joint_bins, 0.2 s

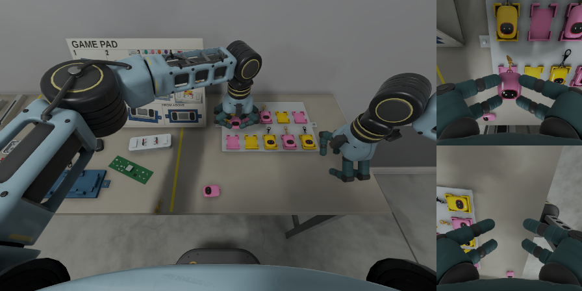R joints 93 83 -96 131 88 -87 -139, 359 -300 881, 0 0 -100, -99 -12 0, 38, tips 19 -27 111, 19 27 111, -19 27 111, -19 -27 111. L joints 90 -2 -99 60 95 -82 152, 512 -55 855, 0 0 -100, -1 -100 0, 22, tips 18 20 107, 19 -19 108, -19 -18 108, -19 18 107. Torso joints 630. Base. Head 0 56. Camera 124 -2 1318, 56 0 -83, 0 -100 0

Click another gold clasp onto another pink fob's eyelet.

128 128 128 128 128 128 128 87 128 128 128 128 128 128 128 128 128 128 128 128 121 130 125 131 123 134 131 17 128 128 128 128 128 128 128 128 128 128 128 128 128 128 128 128 128 128
